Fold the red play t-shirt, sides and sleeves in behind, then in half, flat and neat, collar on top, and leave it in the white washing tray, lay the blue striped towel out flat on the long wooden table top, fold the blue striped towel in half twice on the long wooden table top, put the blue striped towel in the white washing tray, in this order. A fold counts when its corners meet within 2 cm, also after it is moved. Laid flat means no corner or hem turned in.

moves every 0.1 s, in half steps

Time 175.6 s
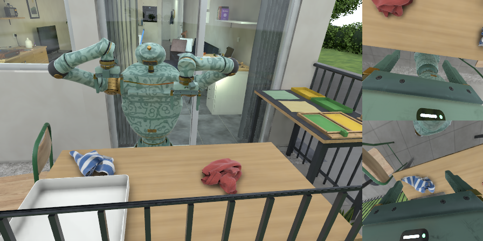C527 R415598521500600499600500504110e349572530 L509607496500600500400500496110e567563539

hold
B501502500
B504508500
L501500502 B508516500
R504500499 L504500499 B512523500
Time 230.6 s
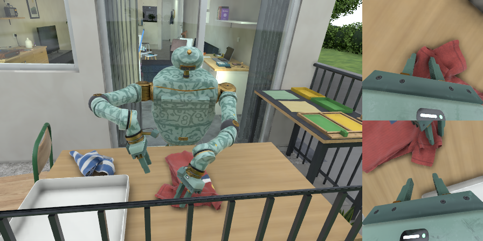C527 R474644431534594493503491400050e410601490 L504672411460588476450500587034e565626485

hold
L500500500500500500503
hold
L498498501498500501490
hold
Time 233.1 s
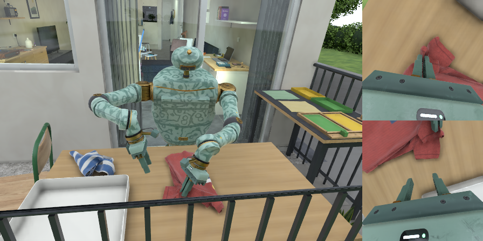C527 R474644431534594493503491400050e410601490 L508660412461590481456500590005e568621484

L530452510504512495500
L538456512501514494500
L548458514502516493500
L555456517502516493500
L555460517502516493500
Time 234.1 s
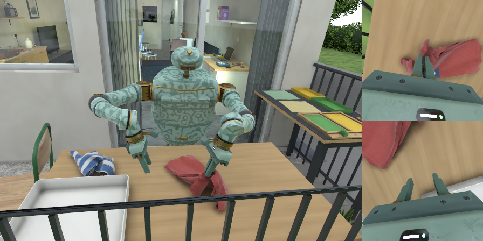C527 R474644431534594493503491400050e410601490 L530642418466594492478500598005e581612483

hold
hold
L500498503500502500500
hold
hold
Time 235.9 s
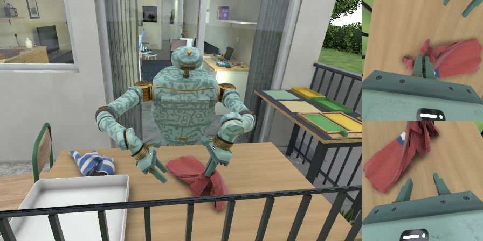C527 R493650425568573500503497400057e417615487 L530642418466594492479500598005e581612483

R549514489504500468505
R545512490505498469500
R539510489504498475500
R531508492503500480500
R524506495501500484500
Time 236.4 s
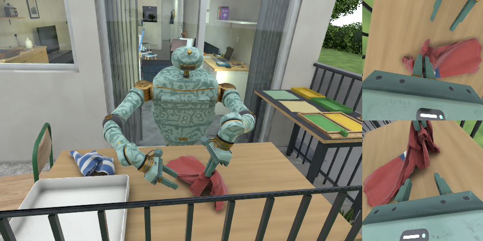C527 R503653422583555503504500400058e424625485 L530642418466594493479500598005e581612483

R513502498500500490503
hold
hold
hold
R508500497500500503493
R517502493499500506487
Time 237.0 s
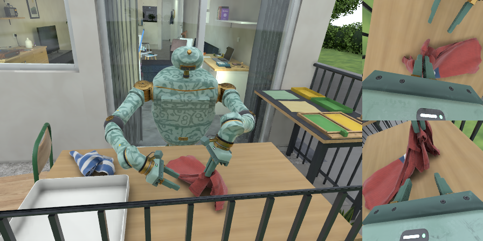C527 R505653422585553503504500400054e427626485 L530642418466594493479500598005e581612483

R527502490499500506500
R529502489499500506494
R530504490499500506500
R531506495
R533508498
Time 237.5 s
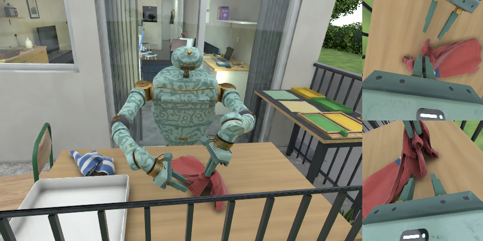C527 R513655419582557503504500400042e435624482 L530642418466594493479500598005e581612483

R533512501
R532516504
R530518503
R524516502
R517512503
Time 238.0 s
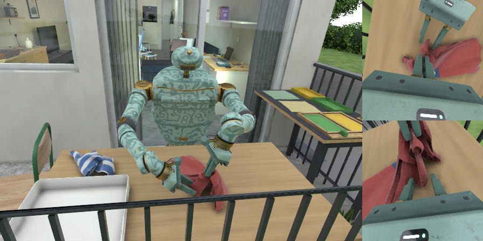C527 R520658419582557503504500400042e442626481 L530642418466594493479500598005e581612483

R508504501
hold
hold
R500498503500500500489
hold
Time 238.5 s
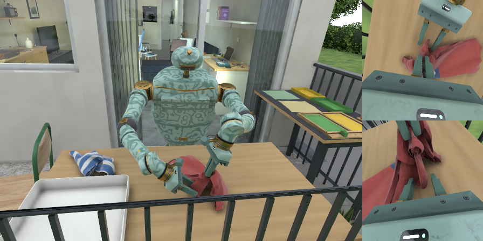C527 R522660419582557503504500400042e443626481 L530642418466594493479500598005e581612483

hold
hold
R500498500500500500490
hold
R501498502
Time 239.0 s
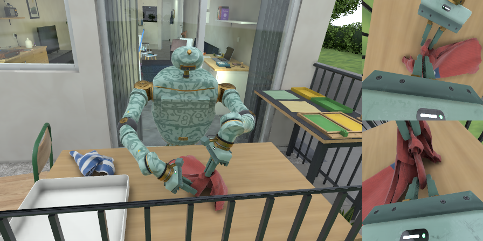C527 R522660419582557503504500400021e443626481 L530642418466594493479500598005e581612483

hold
R500498503498500501489
hold
R500498500500500500500
hold
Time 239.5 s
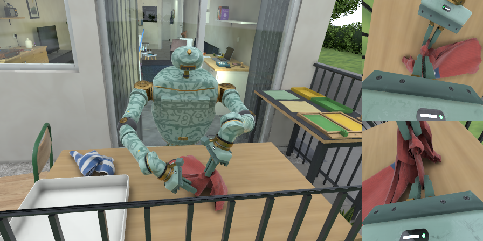C527 R522660419582557503504500400010e443626481 L530642418466594493479500598005e581612483

R501498502500500500495
R500498503500500500495
hold
hold
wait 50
L501498502500500500509
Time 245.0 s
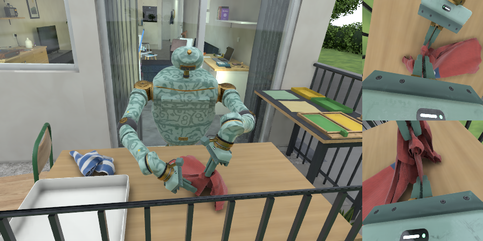C527 R522660419582557503504500400003e443626481 L530642418466594493479500598005e581612483

hold
hold
hold
L500496503
L500494503
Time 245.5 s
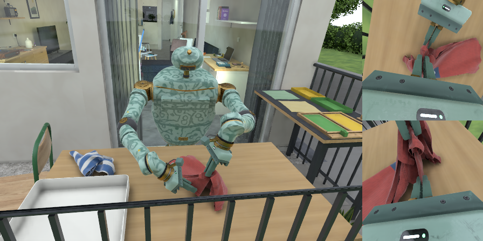C527 R522660419582557503504500400003e443626481 L530641418466594493479500598006e581612483

L501490502
L503488500
L504486502
L504486502
L506484501
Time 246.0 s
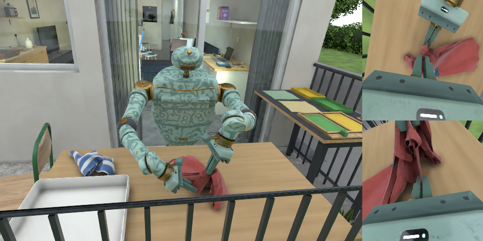C527 R522659419582557503504500400003e443626481 L531639418466594493479500598006e581611483

L506482501
L504482502
L504484502
L504486502
R498502501 L504488502
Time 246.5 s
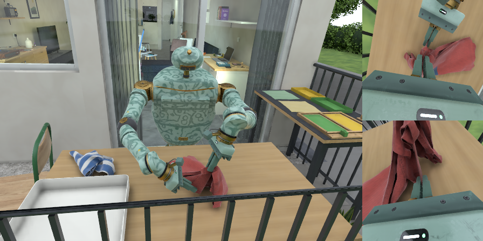C527 R522659419582557503504500400003e443626481 L531636418466594493479500598006e581609483

hold
L503494500
hold
hold
hold
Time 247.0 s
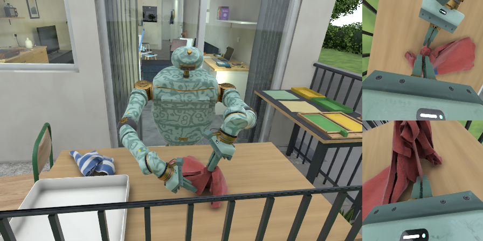C527 R522659419582557503504500400003e443626481 L532635418466594493479500598006e581608483

hold
hold
hold
hold
hold
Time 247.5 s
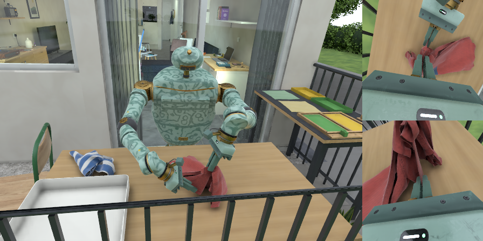C527 R522659419582557503504500400003e443626481 L532635418466594493479500598006e581608483

L501492502
L504490502
L505486504
L507484502
L507482502
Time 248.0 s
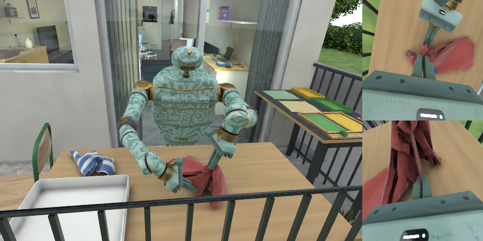C527 R522659419582557503504500400003e443626481 L532633418466594493479500598006e582607483

L505482504
L505482504
L504486502
L504486502
L504488502
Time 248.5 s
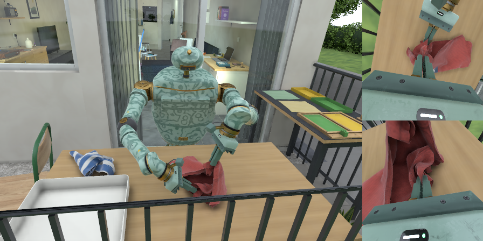C527 R522660419582557503504500400003e443626481 L534629419466594493479500598005e582605483

L504490502
L504492502
L501494502
hold
hold
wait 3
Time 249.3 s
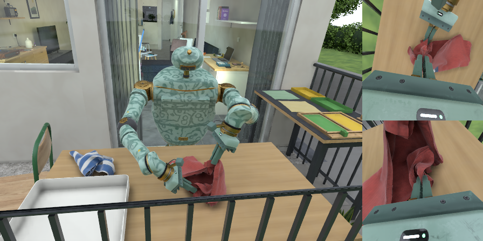C527 R522660419582557503504500400003e443626481 L534628419466594493479500598005e582604483

L500498503500500500490
hold
hold
hold
hold
R498496501 L502498503
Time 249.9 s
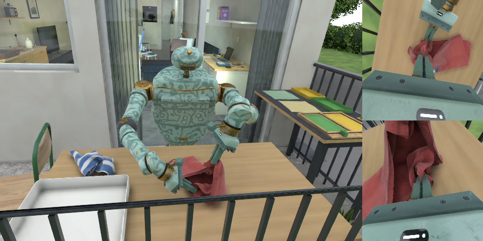C527 R522660419582557503504500400003e443626481 L534628419466594493479500598004e582604483

R492486506498500504500 L509492508497500500500
R484474512498500507500 L518486514494502502500
R476464515497502510500 L525480521492504503500
R470458517495502511500 L531478525492504503500
R467452519495502514500 L534474530491504504500
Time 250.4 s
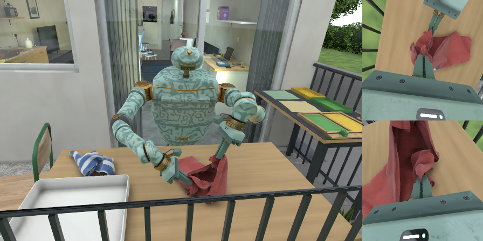C527 R516652422577564500503497400003e434622482 L540624423464593488481506598004e592606485

R464450522495502514500 L538470532491504504500
R462444523495502514500 L539468533489506505500
R459440525496502515500 L540468535489506505500
R460438527496502515500 L540468538489506505500
R461436528493502515500 L540464538489506505500
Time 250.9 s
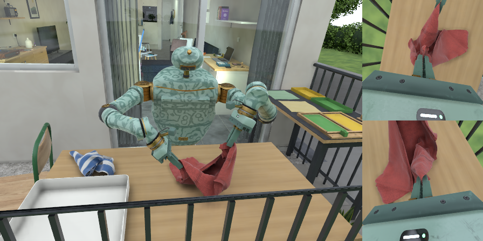C527 R506637429568574495501493400003e422611484 L551616432459589480485515598004e608608491

R462436530493502515500 L537464537489504505500
R462438530493502515500 L533464538491504504500
R465440530495502514500 L528466539491504504500
R468442531495502514500 L524464539491502504500
R472442533494502512500 L518466539494502505500
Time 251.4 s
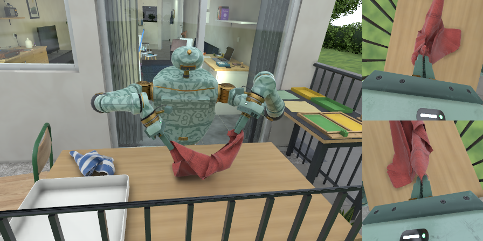C527 R497623436558581489500487401003e413599488 L558607441455585473486523596004e619607498

R474442536493502510500 L514464539495502504500
R474440542493502510500 L512462543495500504500
R474436546493502510500 L512458546494500505500
R475434551492502509500 L512458551494502505500
R476434552492504509500 L511456552494502505500
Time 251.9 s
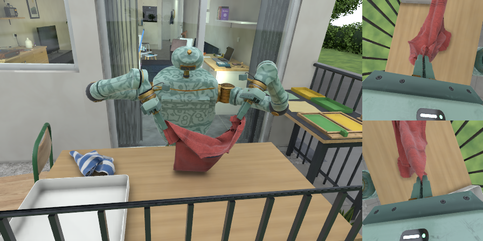C527 R489605449549585481498479402003e407588494 L562596454451581468486529595004e627603505

R476434552490504510500 L509456550495502504500
R477434554490502510500 L509456550495500504500
R477436554492502509500 L509458550495500504500
R477438554492504509500 L508458551495502504500
R479442550492504509500 L507462547496502505500
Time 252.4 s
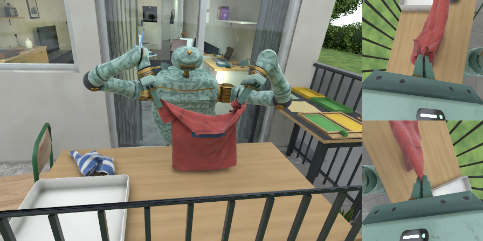C527 R483589463541586471497469405003e402578502 L565585467448578465486532594004e633597512

R483446547492502509500 L506464542496500505500
R484452542493502508500 L506466538497500502500
R486458538495502506500 L505470534497500502500
R488464531496502505500 L503476528497502502500
R492472523497500502500 L502482523
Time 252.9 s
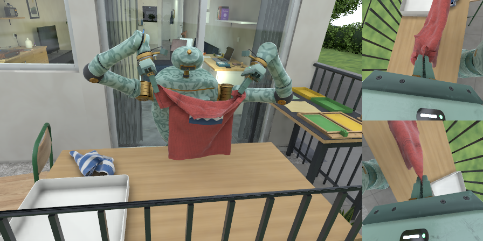C527 R479578473535587465497464407003e401570508 L566577476445575463485535593004e636593517

R495484514498500501500 L502490513
hold
R500500500
hold
hold
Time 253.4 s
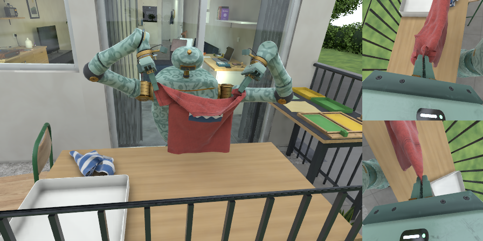C527 R479577473535587465497463407003e401568509 L566577477445575463485535593004e636592518

hold
hold
hold
hold
hold
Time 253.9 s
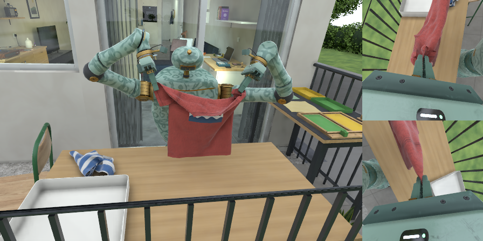C527 R479577473535587465497463407003e401569509 L566577477445575463485535593004e636592518

hold
hold
hold
hold
hold
